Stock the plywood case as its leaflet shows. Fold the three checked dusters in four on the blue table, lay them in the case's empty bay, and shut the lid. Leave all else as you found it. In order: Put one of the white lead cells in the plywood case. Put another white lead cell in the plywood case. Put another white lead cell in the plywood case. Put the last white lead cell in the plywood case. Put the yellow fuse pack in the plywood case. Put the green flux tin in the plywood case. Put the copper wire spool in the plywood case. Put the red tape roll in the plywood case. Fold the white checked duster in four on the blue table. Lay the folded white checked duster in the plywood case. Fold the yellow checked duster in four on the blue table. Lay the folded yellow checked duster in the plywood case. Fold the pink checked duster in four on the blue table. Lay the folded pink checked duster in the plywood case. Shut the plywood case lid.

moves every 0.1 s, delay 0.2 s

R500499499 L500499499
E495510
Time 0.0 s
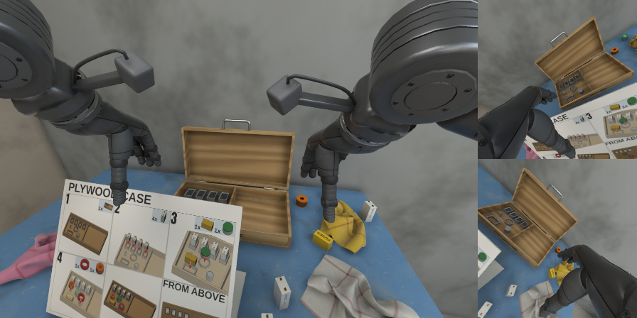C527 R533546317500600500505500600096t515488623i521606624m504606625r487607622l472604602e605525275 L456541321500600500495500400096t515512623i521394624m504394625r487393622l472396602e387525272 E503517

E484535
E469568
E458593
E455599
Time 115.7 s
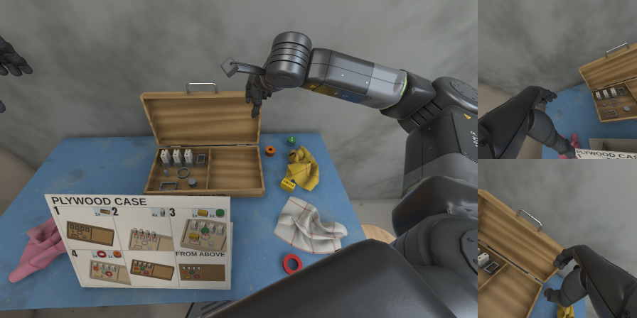C551 R513580369488599510490489599047t515515624i524578626m506578625r490540566l479539559e598552324 L412536320500600500537500407096t515512623i521394624m504394625r487393622l472396602e376535253 E478550

R547519514495500509500
R545520516494500509500
R543522518494500510500
R537525522496501511500
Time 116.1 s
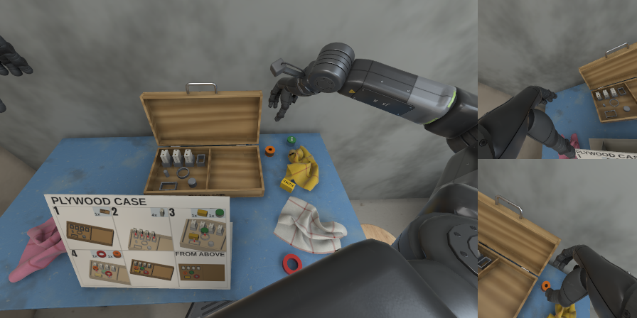C551 R532588375475597503491495599047t515515624i524578626m506578625r490540566l479539559e614553309 L412536320500600500537500407096t515512623i521394624m504394625r487393622l472396602e376535254 E478550

R530530524498502512500
R522534527499502513500
R518537530499503514500
R515537532499503515500
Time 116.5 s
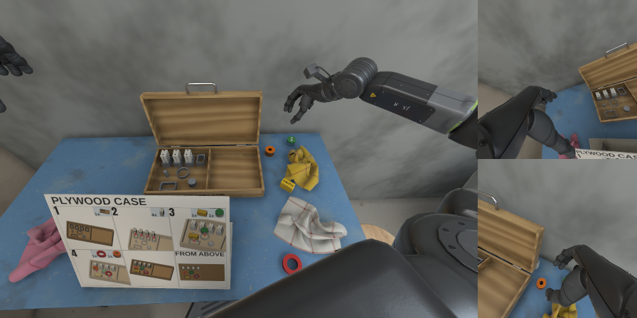C551 R546598383461592497492500600047t515515624i524578626m506578625r490540566l479539559e619553301 L412536320500600500537500407096t515512623i521394624m504394625r487393622l472396602e375535254 E478550

R515538532499503514500
R512529525500503511500
R507518515501502507500
R503510508501501504500
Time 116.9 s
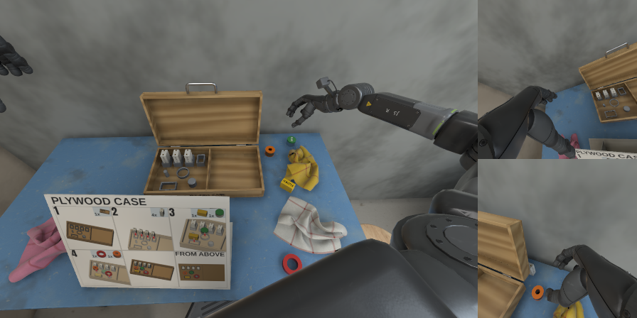C551 R552613396444583497495501600047t515515624i524578626m506578625r490540566l479539559e616558305 L412536320500600500537500407096t515512623i521394624m504394625r487393622l472396602e376535254 E478550

R502508506500501503500
R503509507500501504500
R501508509500500504500
R500509509500500504500e490525503
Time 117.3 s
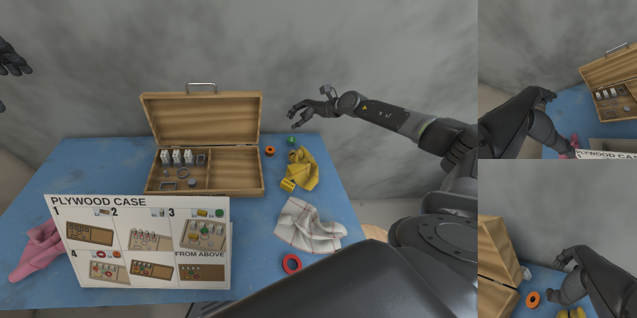C551 R555619401437578498497500600047t515515624i524578626m506578625r490540566l479539559e613563307 L412536320500600500537500407096t515512623i521394624m504394625r487393622l472396602e375535253 E478550

R502507506e492528498
R505506501500501501500e496521497
Re499507499
hold
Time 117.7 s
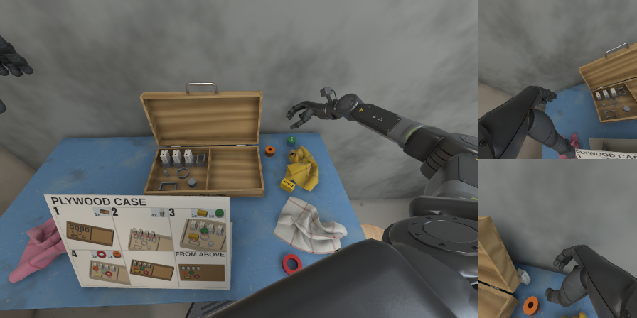C551 R555623405433575498497501600047t515515624i524578626m506578625r490540566l479539559e610572308 L412536320500600500537500407096t515512623i521394624m504394625r487393622l472396602e376535253 E478550

hold
hold
hold
hold
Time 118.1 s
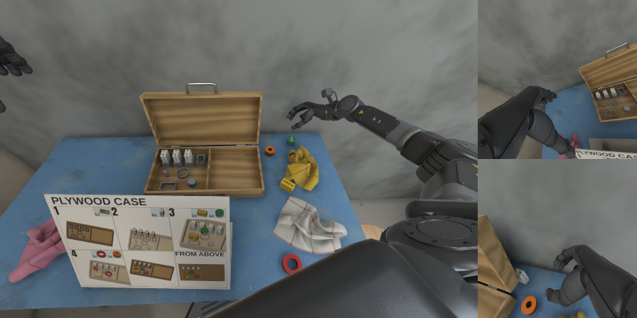C551 R556624405433574498498500600047t515515624i524578626m506578625r490540566l479539559e610573308 L412536320500600500537500407096t515512623i521394624m504394625r487393622l472396602e376535254 E478550

hold
R498498499
hold
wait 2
R490508499500501502500t500502500i500497500m500498500
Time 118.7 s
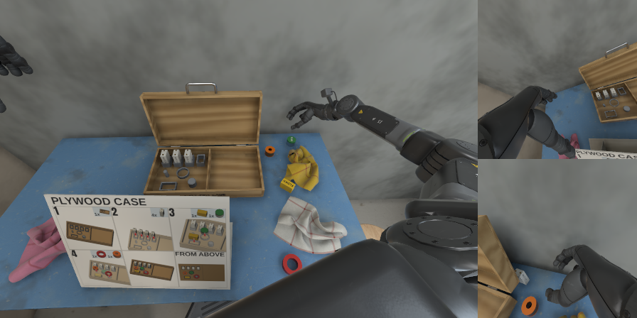C551 R556623405433575499498500600047t515515624i524578626m506578625r490540566l479539559e610573308 L412536320500600500537500407096t515512623i521394624m504394625r487393622l472396602e376535254 E478550

R480518499500502504500t500505500i500494500m500495500
R473524499500503506500t500505500m500495500
R474522500500503506500t500501500i500498500m500499500
R474523499500503506500t500505499i500496499m500497499
R475522500500503505500t500501500i500500499m500498500
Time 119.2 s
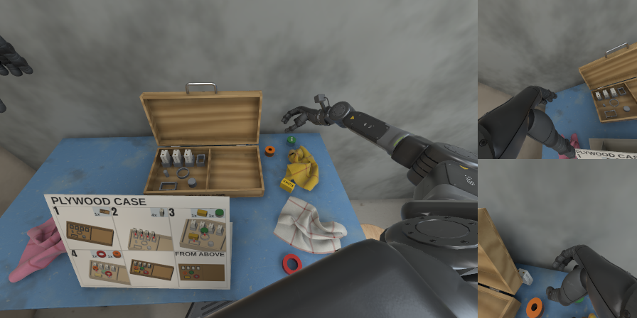C551 R550629405430571500500500600039t515519624i524573626m506574625r490540566l479539559e607577309 L412536320500600500537500407096t515512623i521394624m504394625r487393622l472396602e375535254 E478550

R476521500500503504500t500503500i500498500m500498500
R477519501501502504500t500500501i500502500e482524500
R479518500i500501500e482524499
R482517500m500501500e482521499
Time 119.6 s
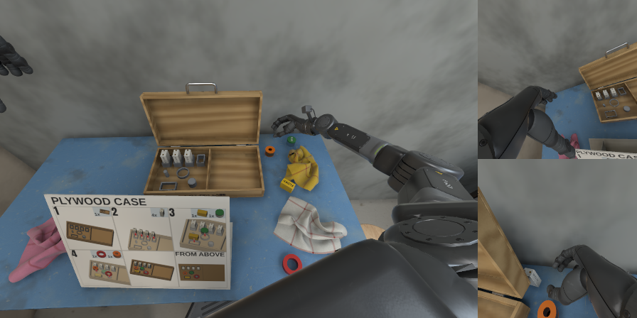C551 R540638406425566502504501600034t515522624i524571625m506572625r490540566l479539559e601585310 L412536320500600500537500407096t515512623i521394624m504394625r487393622l472396602e376535254 E478550

R484513501e483516501
R484513502t500500499e480518500
R484512502e477522498
R485512501e474525495
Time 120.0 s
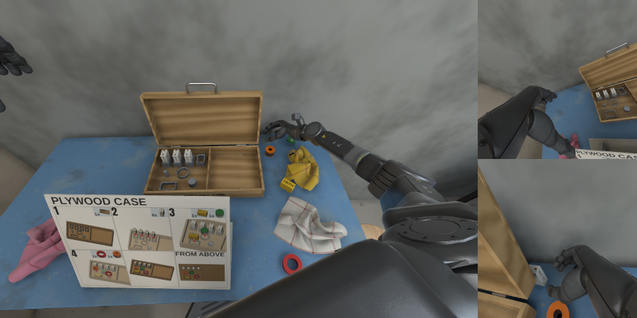C551 R532645407423564503504500600035t515522625i524572625m506572625r490540566l479539559e594594310 L412536320500600500537500407096t515512623i521394624m504394625r487393622l472396602e376535254 E478550

R491508500e482518495
R496502499500501500500e492508497
R501499499
hold
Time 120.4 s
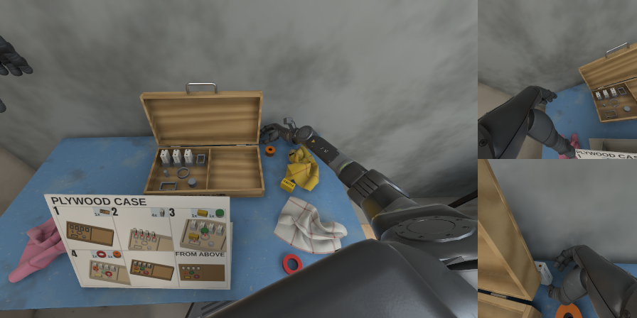C551 R527650407423564503504500600035t515522624i524572625m506572625r490540566l479539559e585602309 L412536320500600500537500407096t515512623i521394624m504394625r487393622l472396602e376535254 E478550

hold
hold
hold
R498498500
R496499501e492505500
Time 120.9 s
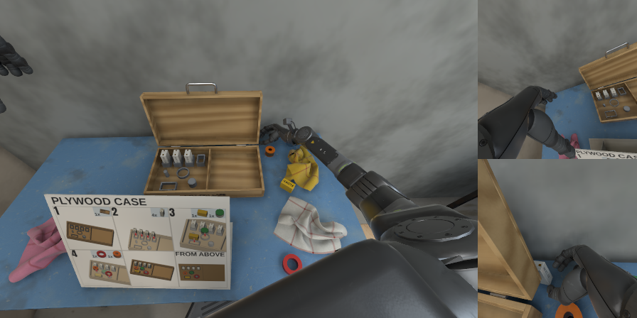C551 R527651407423564504505500600035t515522624i524572625m506572625r490540566l479539559e585602308 L412536320500600500537500407096t515512623i521394624m504394625r487393622l472396602e376535254 E478550

R494500501e490507500
R493501500e490506500
R493500500e494503501
R492500500501499500500
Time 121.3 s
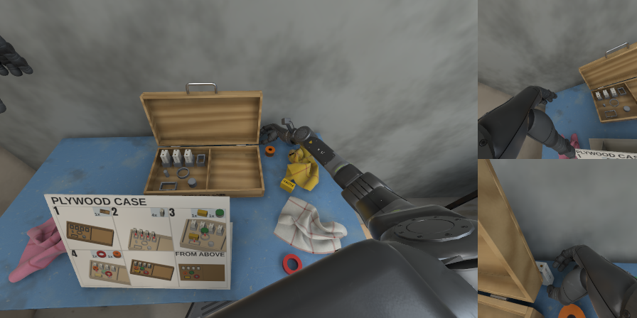C551 R526651408423564504505501600035t515522624i524572625m506572625r490540566l479539559e582604308 L412536320500600500537500407096t515512623i521394624m504394625r487393622l472396602e376535254 E478550

R492501500
R493500499
R493500499
R492501499
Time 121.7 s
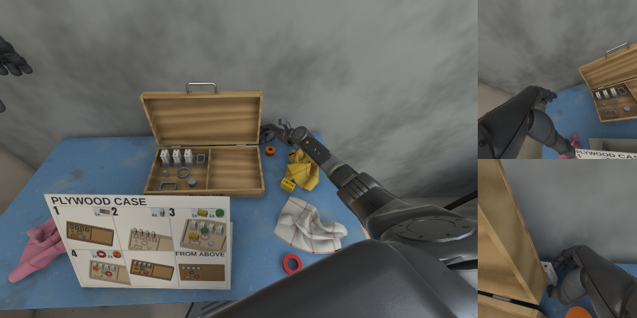C551 R523652408423564503504500600035t515522624i524572625m506572625r490540566l479539559e580605309 L412536320500600500537500407096t515512623i521394624m504394625r487393622l472396602e376535254 E478550

hold
hold
hold
hold
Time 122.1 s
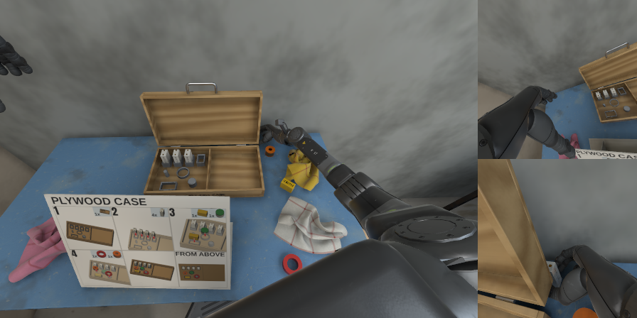C551 R520652408423564503504500600035t515522624i524572625m506572625r490540566l479539559e578605309 L412536320500600500537500407096t515512623i521394624m504394625r487393622l472396602e376535254 E478550

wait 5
R499499499t500504500i500496500m500495500
R499500499
Ri500496500m500495500
R499499499t500503500i500496500m500495500
Rt500503500i500496500m500495500
Ri500496500m500495500
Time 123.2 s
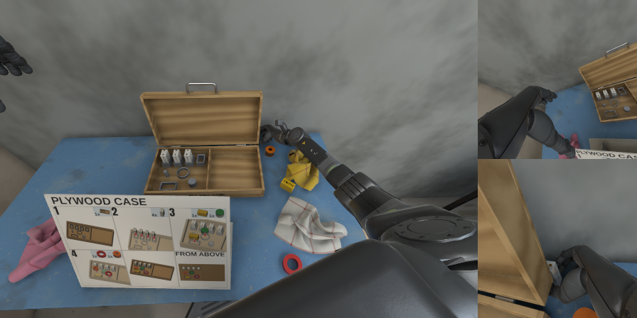C551 R520653408423564503504500600027t515525624i524568625m506567625r490540566l479539559e578605309 L412536320500600500537500407096t515512623i521394624m504394625r487393622l472396602e376535254 E478550

Rt499503500i500496500m500495500
Rt499501500i500496500m499500500
Rt500499500i500495500m500501500
Rt500505499i500499499m500497498
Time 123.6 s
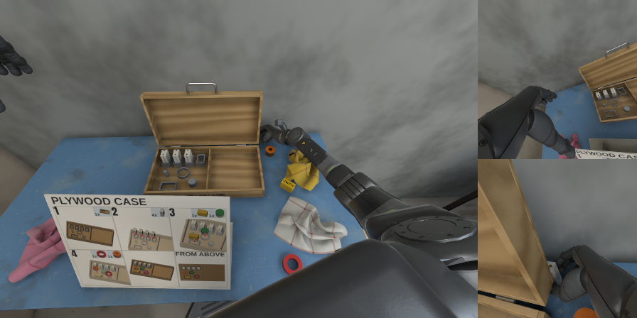C551 R520653408423564503504500600020t515527624i524563625m506562626r490540566l479539559e578605309 L412536320500600500537500407096t515512623i521394624m504394625r487393622l472396602e376535254 E478550

Rt501513497i499496498m500492497r500500498l500500498
Rt502520494i498493497m500490496r500500497
Rt502520494i498491498l501500497
Ri499491497m499490496r500500497
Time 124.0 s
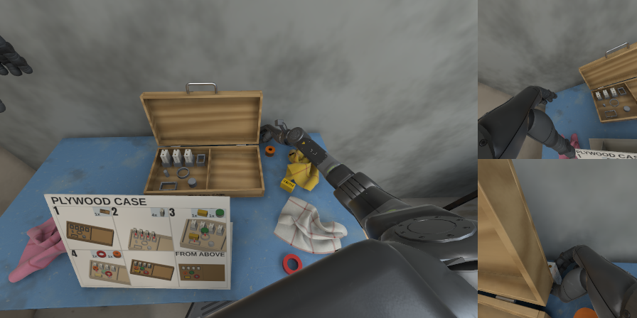C551 R520653408423564503504500600018t515528624i524562625m506561625r490540565l479539559e578605309 L412536320500600500537500407096t515512623i521394624m504394625r487393622l472396602e376535254 E478550

Ri499491497r500500497l501501498
R502498499l500500498
R505497499r500500497l500500498
R508496499
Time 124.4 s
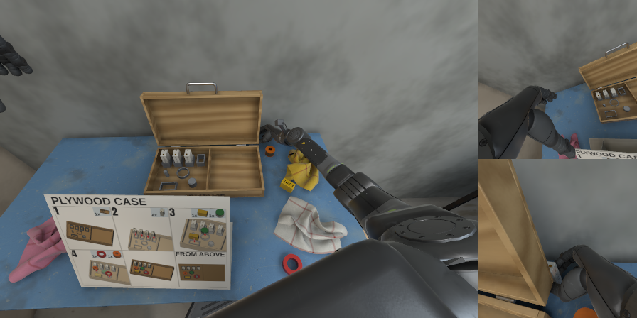C551 R520653408423564503504500600017t515529624i524561625m506561625r490540561l479540555e578605309 L412536320500600500537500407096t515512623i521394624m504394625r487393622l472396602e376535254 E478550

R510494499r500501497l500501498
R510494499
R510495499
R508496499r500501499l500501499
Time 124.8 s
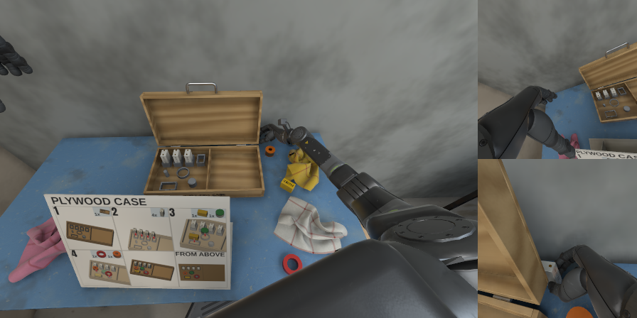C551 R523651408424564503504500600017t515529624i524561625m506560625r490541558l478541553e580605309 L412536320500600500537500407096t515512623i521394624m504394625r487393622l472396602e376535253 E478550

R504497500500501500500
hold
R499498499t501519494r500501499
hold
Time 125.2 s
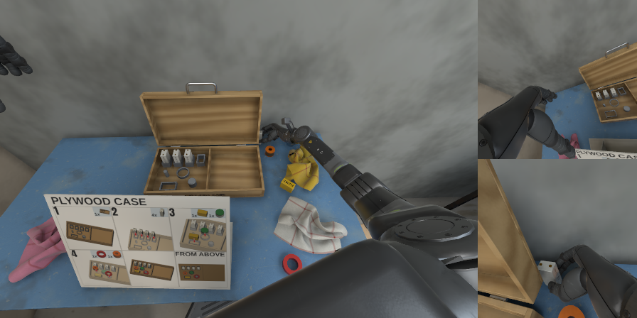C551 R526651408424564504505500600017t515529624i524561625m506560625r490542557l478542551e582604308 L412536320500600500537500407096t515512623i521394624m504394625r487393622l472396602e376535254 E478550

hold
R504495499500502499500
R508493499500504498500
R510491499500506497500
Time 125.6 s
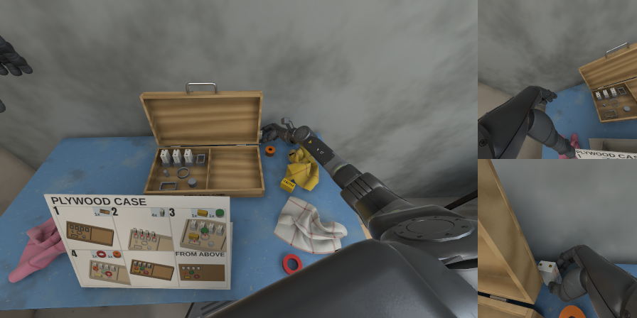C551 R526651408424564504505500600017t515529624i524561625m506561625r490542556l478542551e582604308 L412536320500600500537500407096t515512623i521394624m504394625r487393622l472396602e376535253 E478550

R510490498500506498500
R510487498500505497500
R510484497500504496500
R511480497499504493500e515490498
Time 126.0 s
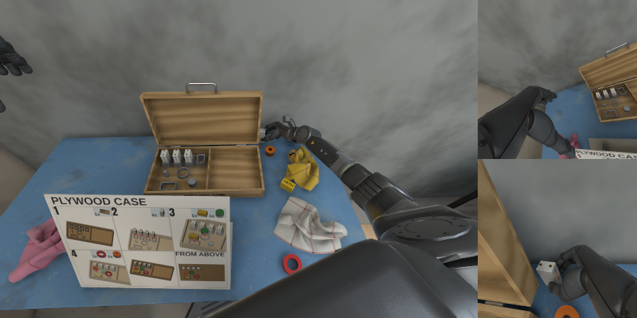C551 R530648408426567510513500599017t515529624i524561625m506561625r490542556l478542551e587602307 L412536320500600500537500407096t515512623i521394624m504394625r487393622l472396602e376535254 E478550

R512477496498504490500e514489498
R512473495497504489500
R510472492497503489500
R506473488497504488500
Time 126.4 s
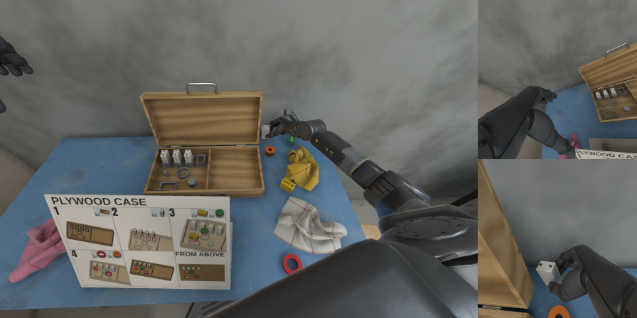C551 R534641408435575512518500598017t515529624i524561625m506561625r490542556l478542551e593599306 L412536320500600500537500407096t515512623i521394624m504394625r487393622l472396602e376535254 E478550

R502473483496506487500
R497474477495508486500
R493474473495509486500
R490476470495510486500
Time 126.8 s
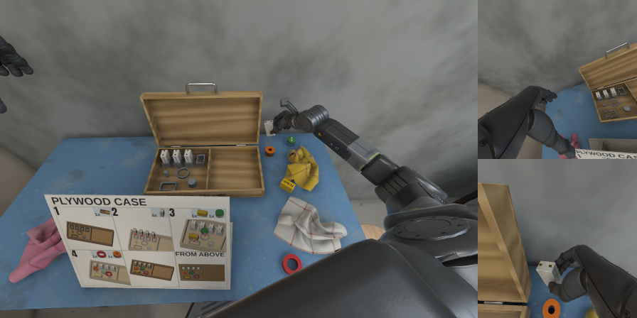C551 R537631403449585513525501597017t515529624i524561625m506561625r490542556l478542551e598594306 L412536320500600500537499407096t515512623i521394624m504394625r487393622l472396602e376535253 E478550

R489477469495510486500
R487479469494510486500
R484482470494510487500
R480487472496511491500e479501517
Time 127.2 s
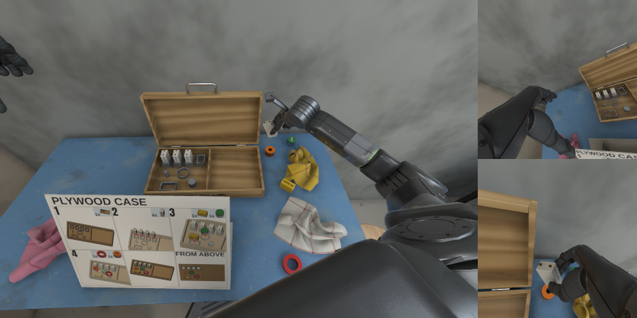C551 R535622392468594513539501592017t515529624i524561625m506561625r490542556l478542551e598592308 L412536320500600500537500407096t515512623i521394624m504394625r487393622l472396602e376535254 E478550

R477493474499513496500e481498516
R473499476502515501500e482497515
R469503478503516504500e479498515
R467506479504516505500e475501514
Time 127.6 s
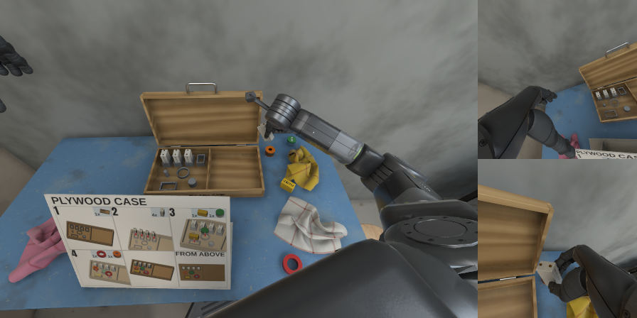C551 R528618381480597514554499584017t515529624i524561625m506561625r490542556l478542551e591591314 L412536320500600500537499407096t515512623i521394624m504394625r487393622l472396602e376535254 E478550

R466507480505516505500e471502515
R467508481505516505500e469502514
R467509482505516505500e467502513
R470509484505516506500e468500511
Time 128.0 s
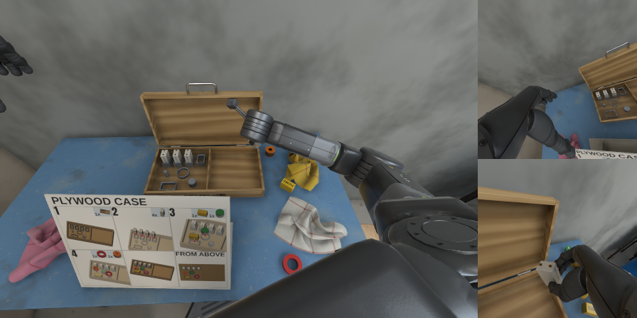C551 R515621374478594525572498570017t515529624i524561625m506561625r490542556l478542551e582591319 L412536320500600500537500407096t515512623i521394624m504394625r487393622l472396602e376535254 E478550

R473512486506514507500e473498510
R479515489509509508500e485490511
R484519493513503509500e495481513
R488521496515500509500e498471516
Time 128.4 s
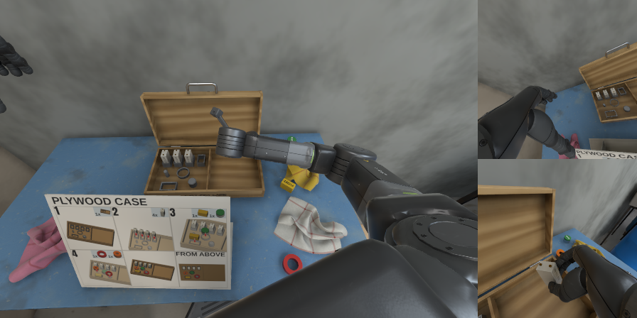C551 R503625369477590538585500553017t515529624i524561625m506561625r490542556l478542551e570592324 L412536320500600500537500407096t515512623i521394624m504394625r487393622l472396602e376535254 E478550

R491523498515499510500e491467518
R492524499515499510500e482464519
R494523499514499509500e474468517
R496514499509500506500e478479511
